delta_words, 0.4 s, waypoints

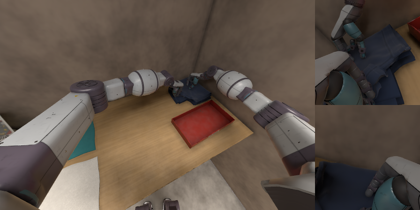R 286 638 758, -31 95 -7, -31 -3 95, 14, tips 23 35 153, 23 83 155, 9 54 91. L 164 645 654, 4 100 3, -75 5 -66, 0, tips 22 -44 153, 30 -62 154, 6 -65 154. Base. Camera 697, 0 77 64, 100 0 0

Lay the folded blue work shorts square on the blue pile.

R down 4 tipaway 0 open 1t499499500i500500500m500500500 L down 3 near 4 tipaway 0t500500500i500500500m500502500 B500500500
